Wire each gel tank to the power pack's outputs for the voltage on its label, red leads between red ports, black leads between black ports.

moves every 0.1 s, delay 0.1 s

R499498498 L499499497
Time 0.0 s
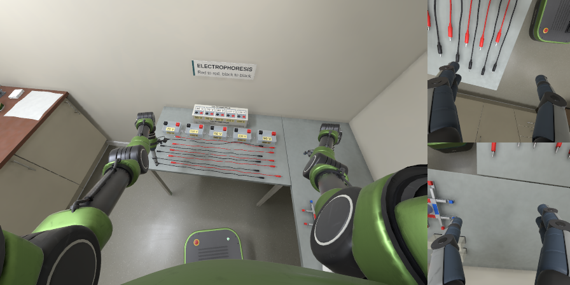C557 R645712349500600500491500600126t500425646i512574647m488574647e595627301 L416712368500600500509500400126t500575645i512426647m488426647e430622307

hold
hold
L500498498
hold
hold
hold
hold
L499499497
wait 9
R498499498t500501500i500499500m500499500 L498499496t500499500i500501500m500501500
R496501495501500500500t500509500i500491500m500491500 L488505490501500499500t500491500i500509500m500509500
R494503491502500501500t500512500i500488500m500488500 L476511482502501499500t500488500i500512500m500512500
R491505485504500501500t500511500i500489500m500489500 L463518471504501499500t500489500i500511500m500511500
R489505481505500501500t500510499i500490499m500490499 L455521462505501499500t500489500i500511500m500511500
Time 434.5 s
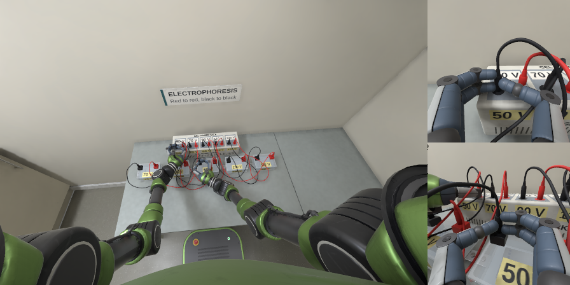C557 R479719360457495590590494542002t500491626i512511631m488510630e543653270 L443709382491509599599511508002t500508626i512489630m488489630e442655255

hold
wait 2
R501505500t500512493
R500500500t500507496i500491494m500492495 L500510500
R499498501498500499500t500497501i500500498m500501499
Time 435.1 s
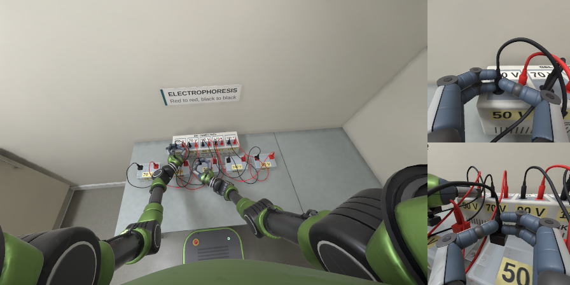C557 R479719360457495590590494542002t500491626i512511631m488510630e543653271 L443709382491509599599511508002t500508626i512489630m488489630e442655256

R499496503498500498500t500491503i500507499m500508500
R498495504498500498500t500489504i500508500m500509501
R498494505t500489504i500508501m500509501
R499497504499500499500t500495502i500504501m500504501
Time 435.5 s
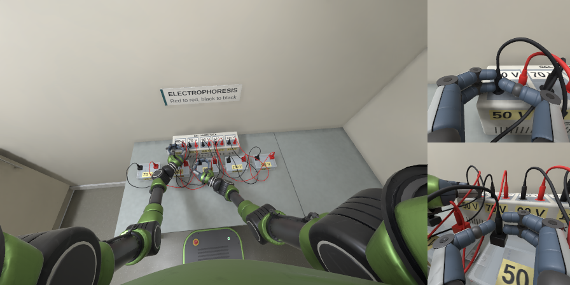C557 R479718360457498590590493542014t500484628i512515630m488515630e545654266 L443709382491509599599511508002t500508625i512489630m488489630e442655254

Rt500499500i500501500m500501500
hold
R500500502t500505500i500496500m500495500
Rt500505500i500495500
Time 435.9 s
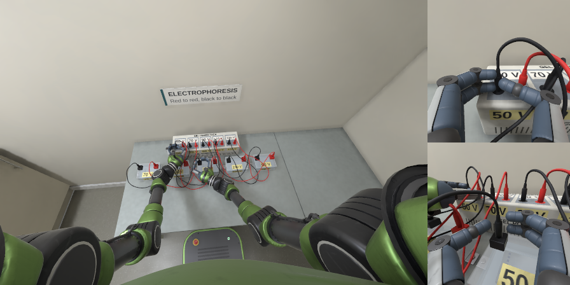C557 R478717361457499590590493542022t500480630i512519631m488519631e546655265 L444709382491509599599511508002t500508625i512489630m488489630e442655254

Rt500505500i500495500m500495500
Rt500505500i500495500m500495500
Rt500505500i500495500m500495500
Rt500501500i500495500m500495500
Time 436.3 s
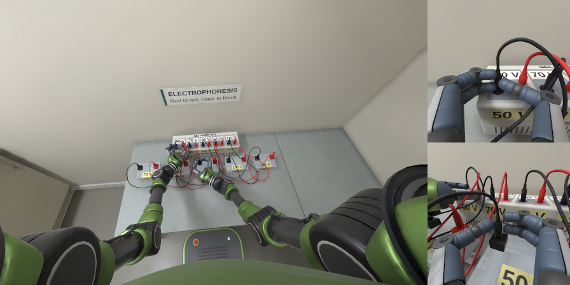C557 R478717361457499591590493542012t500485630i512514631m488514631e546655265 L444709382491509599599511508002t500508625i512489630m488489630e442655254

Rt500499500i500495500m500494500
Rt500504497i500497498m500497498
Rt500512493i500493496m500492495
Rt500519487i500489492m500488491
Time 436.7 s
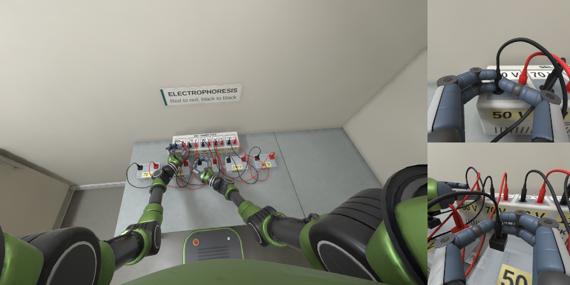C557 R478717361458499591590493542007t500485630i512510631m488510632e546655265 L444709382491509599599511508002t500508625i512489630m488489630e442655254

Rt500519486i500487492m500486491
Rt500518487
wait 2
R500503501t500518487i500487492
R500505501
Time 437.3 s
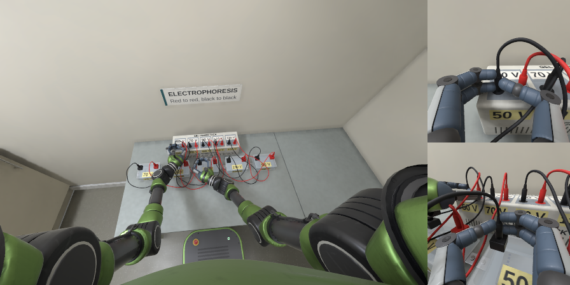C557 R478717361458499591590493542004t500489628i512509630m488510630e546655265 L444709382491509599599511508002t500508625i512489630m488489630e442655254

R500507501
R500510501
R501513500
R501516500
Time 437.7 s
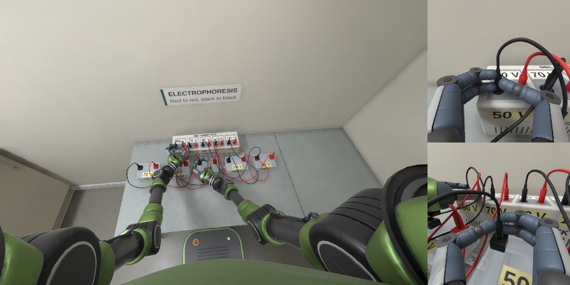C557 R478717361457499590590493542004t500489628i512510630m488511630e545654267 L443709382491509599599511508002t500508625i512489630m488489630e442655255

hold
hold
hold
hold
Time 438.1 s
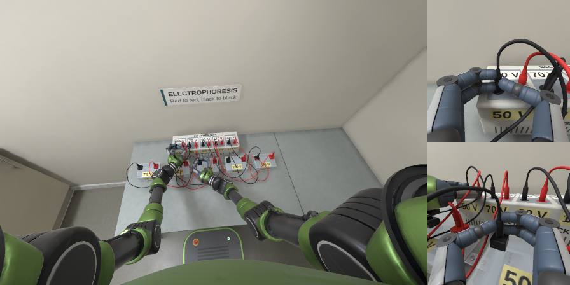C557 R478718362457498590590493543004t500490627i512510630m488511630e544654270 L443709382491509599599511508002t500509626i512489630m488489630e442655256

R502507500 L500506500
R502502500t500516489m500485491 L500502500t500489493m500513493
R502501500t500511493i500490494m500490494 L500501500t500493496i500509495m500509495
Rt500501499i500499498m500498498 Lt500502501i500501499m500500499
Rt500494502i500505500m500505500 Lt500508503i500495500m500495500
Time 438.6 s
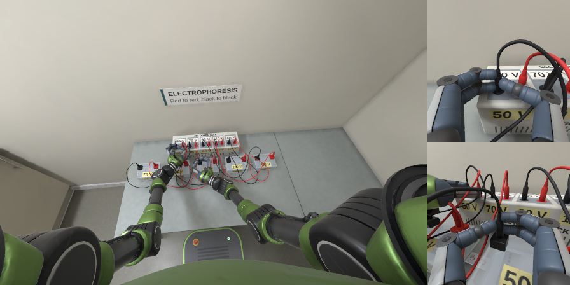C557 R478717361457500590590493542004t500490627i512510630m488511630e546654265 L444709381491510599599510508002t500509626i512489630m488490630e443655253

Rt500493503i500506501m500506500 Lt500509504i500494501m500494500
Rt500493503i500506501 Lt500509504i500494501m500494500
Lt500507503m500497501
Rt500499500i500501500m500501500 Li500499500m500499500
